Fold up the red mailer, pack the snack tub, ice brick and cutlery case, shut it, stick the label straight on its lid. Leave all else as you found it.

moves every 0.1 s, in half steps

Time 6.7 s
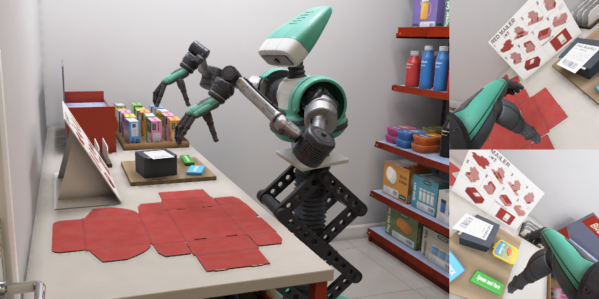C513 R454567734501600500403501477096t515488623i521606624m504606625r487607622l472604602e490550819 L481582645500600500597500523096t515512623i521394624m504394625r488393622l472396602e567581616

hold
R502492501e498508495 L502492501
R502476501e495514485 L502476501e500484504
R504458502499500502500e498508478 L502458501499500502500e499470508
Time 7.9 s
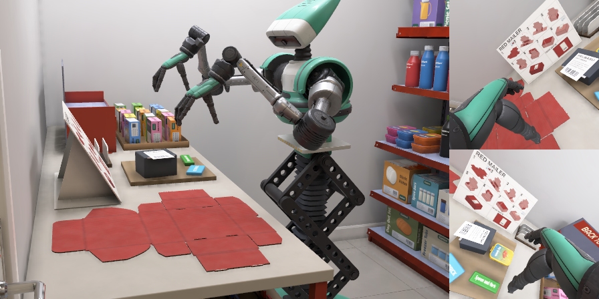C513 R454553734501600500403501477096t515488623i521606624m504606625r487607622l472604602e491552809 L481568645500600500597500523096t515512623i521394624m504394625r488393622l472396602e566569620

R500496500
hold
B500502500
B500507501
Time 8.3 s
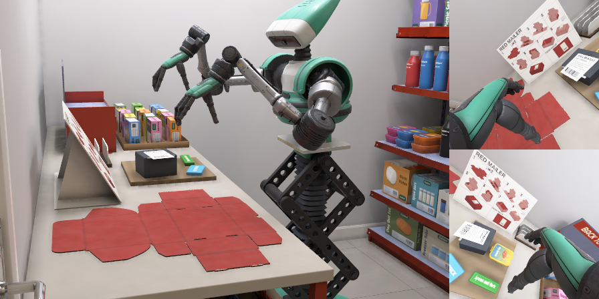C513 R454553734501600500403501477096t515488623i521606624m504606625r487607622l472604602e490552809 L481567645500600500597500523096t515512623i521394624m504394625r488393622l472396602e566569620

B501514501
B502521501
B502528502
B502534503
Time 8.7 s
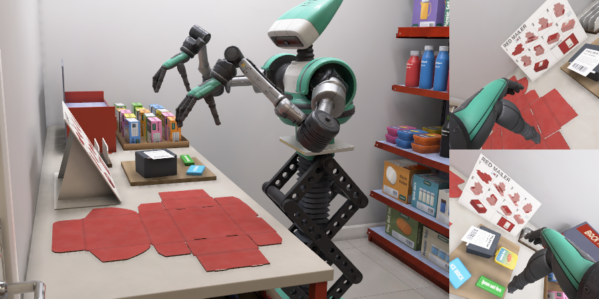C513 R455553724501600500403501476096t515488623i521606624m504606625r487607622l472604602e491552801 L483567635500600500597500524096t515512623i521394624m504394625r488393622l472396602e568569612

B502540503
B503545503
B503549504
B503553504
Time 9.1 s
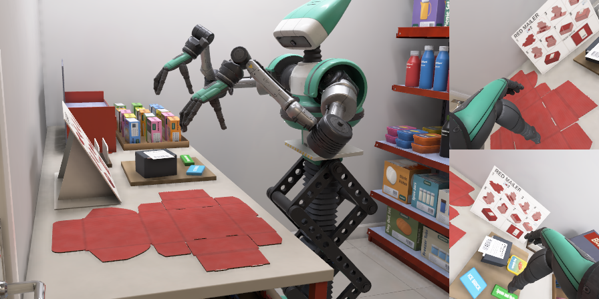C513 R459553707500600500403500475096t515488623i521606624m504606625r487607622l472604602e494552782 L487567618500600500597500525096t515512623i521394624m504394625r488393622l472396602e572569594

B503557504
B504560504
B504562505
B504564505
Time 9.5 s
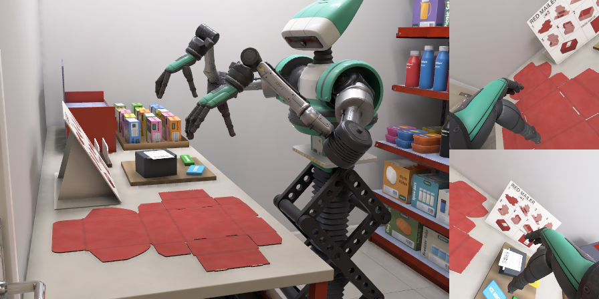C513 R464553677501600500403501474096t515488623i521606624m504606625r487607622l472604602e498552757 L494567589500600500597500526096t515512623i521394624m504394625r488393622l472396602e579569569

B504565505
B504565505
B504564505
B504562505
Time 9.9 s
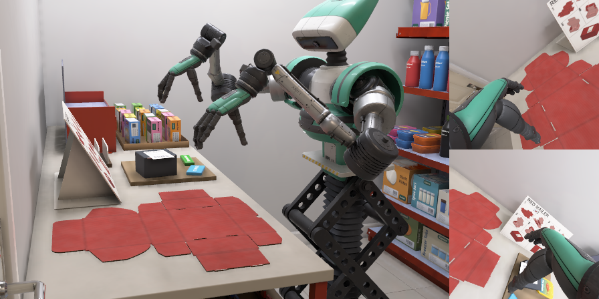C513 R470553648500600500404501473096t515488623i521606624m504606625r487607622l472604602e502552729 L501567561500600500596500528096t515512623i521394624m504394625r488393622l472396602e586569542

B504560504
B503557504
B503553504
B503549504
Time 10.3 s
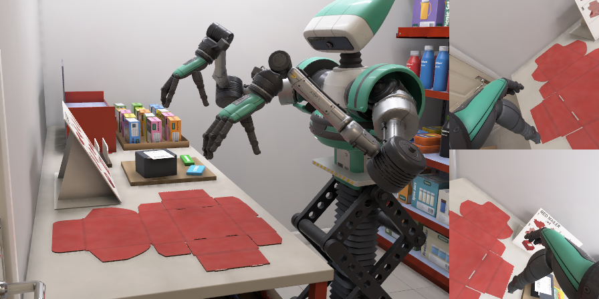C513 R475553624500600500404501471096t515488623i521606624m504606625r487607622l472604602e506552704 L507567537500600500596500529096t515512623i521394624m504394625r488393622l472396602e592569519

B503544503
B503539503
B502533503
B502527502
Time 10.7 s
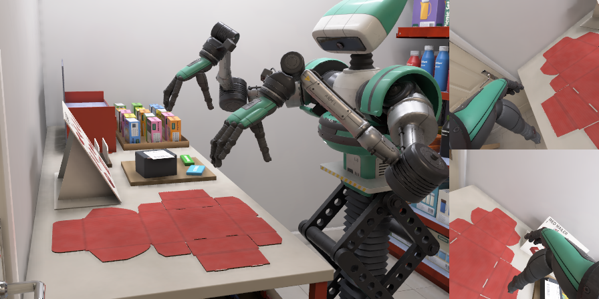C513 R478553607500600500404501471096t515488623i521606624m504606625r487607622l472604602e509552687 L511567520500600500596500529096t515512623i521394624m504394625r488393622l472396602e597569502

B501520501
B501513501
B500507501
hold
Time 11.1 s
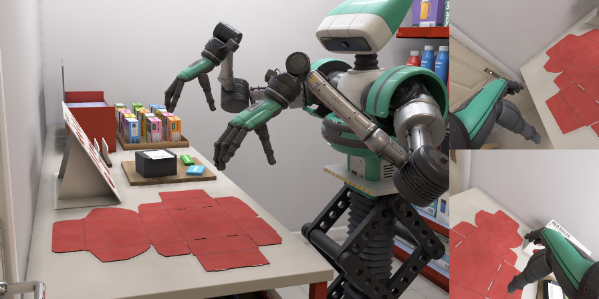C513 R479553602500600500404501470096t515488623i521606624m504606625r487607622l472604602e511552680 L513567516500600500595500530096t515512623i521394624m504394625r488393622l472396602e599569496

hold
hold
hold
hold
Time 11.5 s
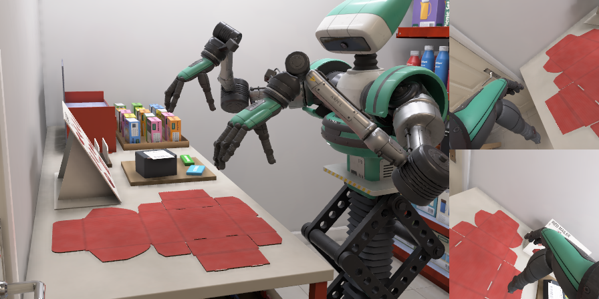C513 R479553603500600500404501470096t515488623i521606624m504606625r487607622l472604602e511552680 L513567516500600500595500530096t515512623i521394624m504394625r488393622l472396602e599569496

hold
Li499500500m500510500r500504501
Li497500500m500534493r500524499l501512505
Li495500500m501554471r501557481l504543504
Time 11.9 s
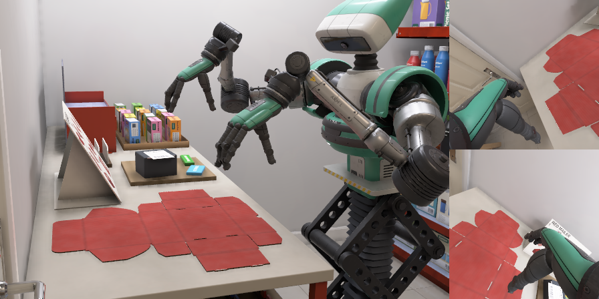C513 R479553603500600500404501470096t515488623i521606624m504606625r487607622l472604602e511552680 L513567516500600500595500530090t515512623i519394624m504420621r488412622l473405606e599569496

Li495500500m502547457r502558455l507562480
Lm502525463r503535451l505548456
Lm501507481r501510469l502519458
Lm500502493l500500477
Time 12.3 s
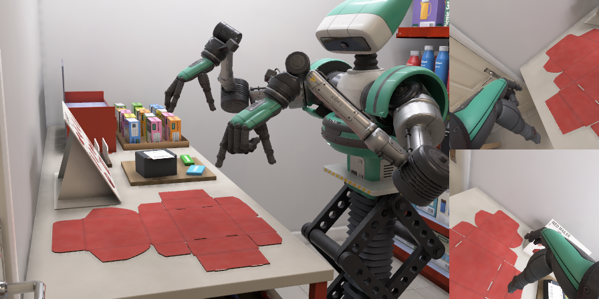C513 R479553603500600500404501470096t515488623i521606624m504606625r487607622l472604602e511552680 L513567516500600500595500530072t515512623i515395624m506456578r490461571l478462564e599569496

Lm500500495r500500495l501500494
Lr500499496l501500497
Lr500500498
Rm500499500 Lr500499499
Ri498500500m500485500r500492501l500499501
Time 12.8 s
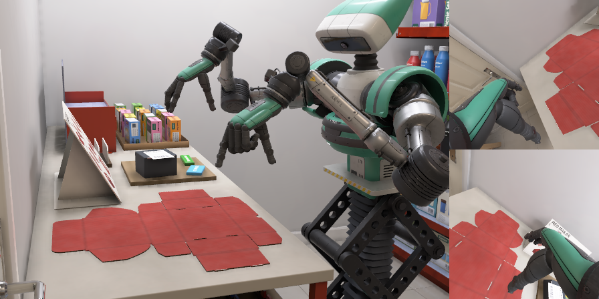C513 R479553603500600500404501470096t515488623i521606624m504606625r487607622l472604602e511552680 L513567516500600500595500530072t515512623i515395624m506456574r490460567l479461560e599569496

Ri496500500m500453485r500462496l502480507
Ri495500500m501446465r502438471l505448498
Rm502461454r503449450l507439471
Ri498500500m502484466r503476452l505461452
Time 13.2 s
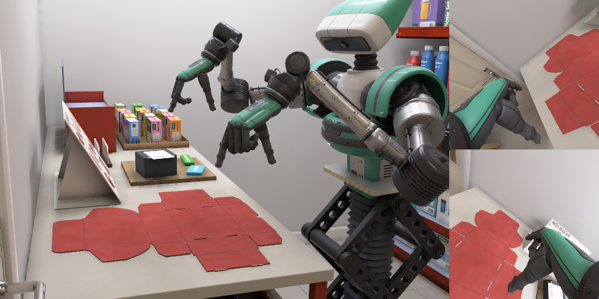C513 R479553603500600500404501470073t515488623i516604624m505548591r489544592l477550598e511552680 L513567516500600500595500530072t515512623i515395624m506456574r490460566l479461560e599569496

Rl502488465
Rr500500492l500501484
hold
Rm500500499r500500499l500501497
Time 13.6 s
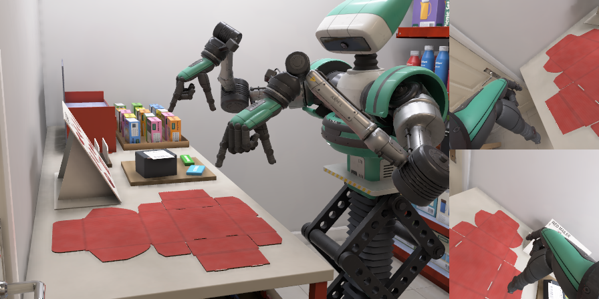C513 R479553603500600500404501470072t515488623i515606624m506544575r490540567l478539561e511552680 L513567516500600500595500530072t515512623i515395624m506456574r490460566l479461560e599569496

hold
hold
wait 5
R498514504500490500500t500504501i500496501e503500519 L504510523500504500500t500496501i500510502
R496530505500480500500t500510502i500491502e507500540 L504522547502510501500t500490501i500516501
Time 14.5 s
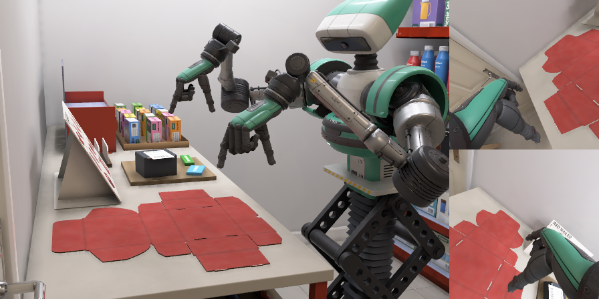C513 R479555603500600501406501466068t515490624i515602625m506544574r490540566l478539560e511552682 L513569519500600500596500528066t515510624i515401625m506456574r490460566l479461560e599570496

R492544510503472499500t500512501i500488501 L508532570501514503500t500489501i500515496
R491550511503466499500t500511499i500487495 L510536582501516503500t500489500i500512490
R491558511501460498500t500510495i500489492 L511542589501518503500t500490495i501511484
R491562511501458498500t500510489i500489485 L510544591503518503500t500488487i500504492
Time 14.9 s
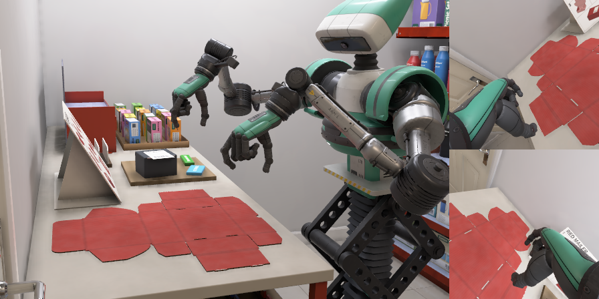C513 R477566605501600502418502443043t515506622i515585619m506544574r490540566l478539560e514557690 L515577536498600501599502516040t516494622i516421612m506456574r490460566l479461560e599574498

R488564513503458499500t500511484i499496492 L510542591503518503500t500489484i500503493
R489564511502458501500t500505491i500497493e519538527 L510542591504518502500t501487496i501508497m500500499r500500499l500500499
R489564511500458500500t499502496i500499499 L510544593504518502500t499502502i500501497m501500500r500501500l500499500
R489564511501458498500t500505500i501494499m500500499r500501499l501500499 L510544593504518502500t500500497i500499499m500501500r500501500l500500501
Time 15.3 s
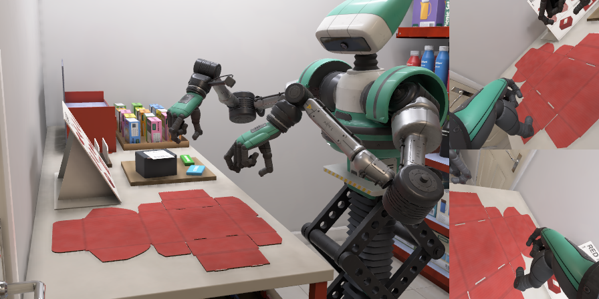C513 R475579608501600504439503421033t515514610i515580611m506544574r490540566l478539560e518564696 L517586555497600503600503504030t516485614i516424608m507456574r490460566l479461559e596581502

R488562513503458499500t500501497i500499497m499500500r500501500l501500500 L510542593503518503500i500496500m500500501l500500501
R489564511503458499500t500503500i500496499m500500499l500500499 L510542593503520503500t500499494i500499500
R491564511503458499500t501510498i502491496m500500497r500500498l500500498 L512546591501518503500r500499500
R491564511501458498500t500499499i500501499m500500501r500500501l500500501 L511548589501518503500
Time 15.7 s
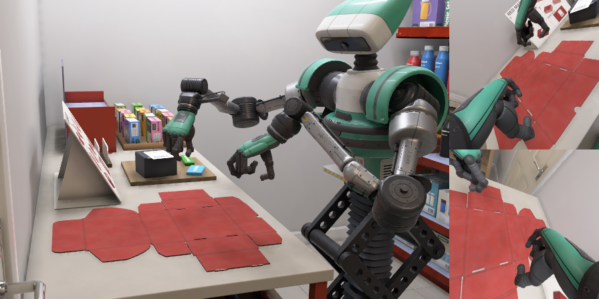C513 R473593610501600506465506406021t516521608i517571607m506544572r490541565l479539558e520569699 L519596574495600505599505491030t516484607i516422608m506456575r490460566l478461560e592588509

R488562513501458498500r500500501l500500501 L509550588503518503500
R489564511503458499500t500494499m500500502 L510552586503518503500
R491562511502458501500 L511554584503516503500
R492558510502460501500i500501500 L510552582501516503500
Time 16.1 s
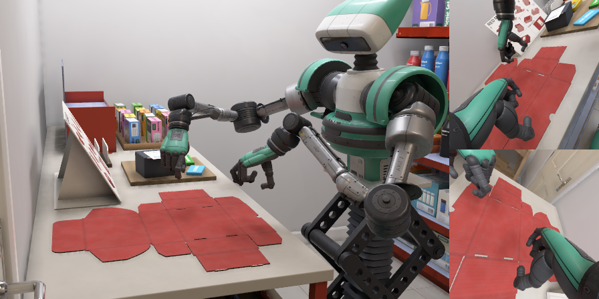C513 R471606613500600507495507400030t516516607i516578608m506544574r490541566l479539560e521573697 L521607592494600507597507478030t516484607i516422608m506456575r490460566l478461560e590595517

R492550510502466501500 L508548575502516501500m500500499
R493544508501470498500 L507542568504514502500
R495538507501474498500 L506536554503510503500
R496530505502480501500 L507528542501508503500
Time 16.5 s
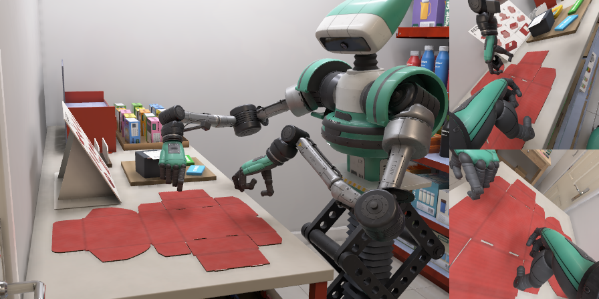C513 R470615614499600507515507401030t516516607i516578608m506544574r490541566l479539560e521575693 L522615605493599509595509470030t516484607i516422608m506456574r490460566l478461560e588600524

R498518504502488501500 L505516524
L503506510500502500500
hold
hold
hold
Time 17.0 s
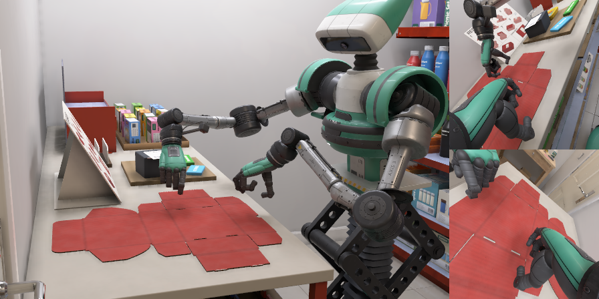C513 R469616615499600508519508402030t516516607i516578608m506544574r490541566l479539560e521575692 L523617608494599509594509468030t516484607i516422608m506456574r490460566l478461560e588601526

hold
Ri505492505m500497505r500497506l501499505
Rm499502510r499502511l500502509
Ri504496504m499505512r498503511l499502510
Ri502518503m499506512r498505512l498503510
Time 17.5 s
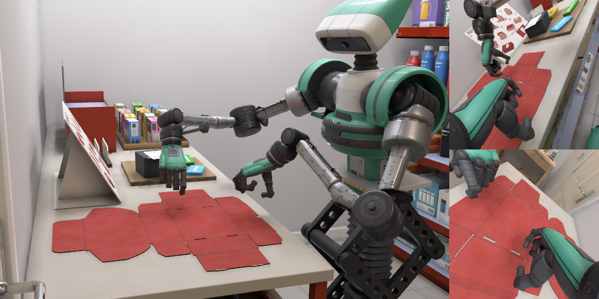C513 R469616615499600508519508402028t516516607i521572613m505545584r489541576l478540568e521575692 L523617608493599509594509468030t516484607i516422608m506456574r490460566l478461560e588601526

Ri502518503m500508512r499506511l498504510
Ri502518501m500509511r500507511l499506509
Ri502519498m500511511r500509511l500507509
Ri501519497m500512510r500510510l499508509
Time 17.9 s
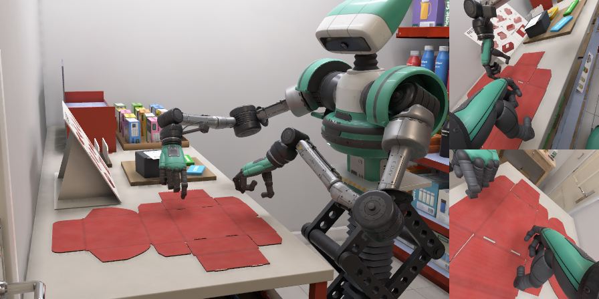C513 R469616615499600508519508402043t516516607i523593615m505554598r488548589l477545579e521575692 L523617608494599509594509468030t516484607i516422608m506456574r490460566l478461560e588601526

Ri501519495m500513509r499511510l499509508
Ri501518494m500515508r499513509l499511507
Ri501514495m500516507r499514508l499511506
Ri501510497m500517505r500515506l499512505
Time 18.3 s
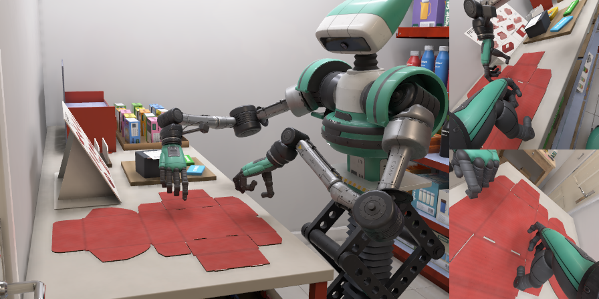C513 R469616615499600508519508402067t516516607i525621609m505574611r487566604l475559591e521575692 L523617607494599509594509468030t516484607i516422608m506456574r490460566l478461560e588601526

Ri501507498m500517504r499516505l498513504 Li504506504m499506502r500504503l502503503
Ri501506498m500518502r499517504l498514503 Li505508504m499501507r500500509l501499508
Ri500506497m500519501r499517502l497514502 Li504508504m499495512r499497511l499498510
Ri500506497m500519499r499518500l497514500 Li502490504m500494512r498496512l498497510
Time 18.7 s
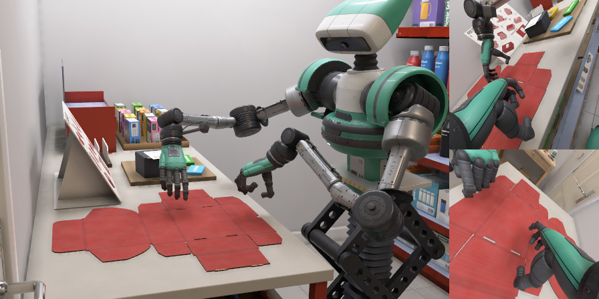C513 R469616615499600508519508402083t516516607i526630606m505598615r486587610l473577596e521575692 L523617607494599509594509468026t516484607i521429612m505457581r490460575l479461568e588601526

Ri500506497m500517498r499518499l497515499 Li502482503m500493512r499495512l498496510
Ri501505497m500513499r499515499l497513498 Li502482502m500491512r499493511l499494510
Ri501505497m500509500r499511500l498510499 Li502481500m499490511r500492511l499493509
Ri501505497m500507500r500508500l499507500 Li501481498m500489511r500490511l499492509
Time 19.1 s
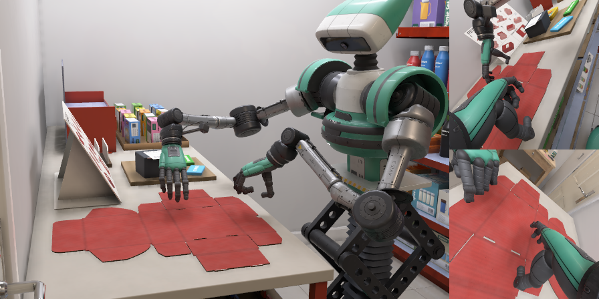C513 R469616615499600508519508402096t516516607i526638601m505617614r485608609l469594595e521575692 L523617607494599509594509468043t516484607i523407616m505446598r488452590l477455581e588601526

Ri500504497m500507500r500507500l499506500 Li501481496m500487510r500489510l499491508
Ri500504497m499507500r500507500l499505500 Li501481494m500486509r499488509l499490507
Rm499506500r499506500l499505500 Li501484494m500485508r499487508l499489507
Rm500506499r499506500l499505500 Li501488495m500484506r499486507l499488506
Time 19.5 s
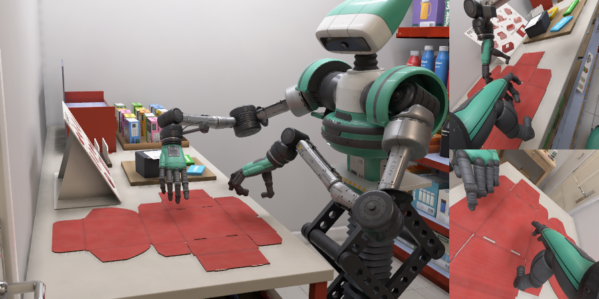C513 R469616615499600508519508402096t516516607i527644597m504627614r485617609l468602595e521575692 L523617608494599509594509468064t516484607i524382610m505429611r488437603l475442591e588601526

Rm500507499r499506499l499505499 Li501492497m500483505r499484506l498487505
R500504500i500500499m500506499r500506499l499505499 L500504500i501494498m500482503r499484504l498486503
R498522506m500506499r500506499l499505498 L498526499502500496500i500495499m500481502r499483503l498486502
R496544509i500500499m500506498r500506499l499505498 L496550500503500493500i500495498m500481500r499482501l497485501
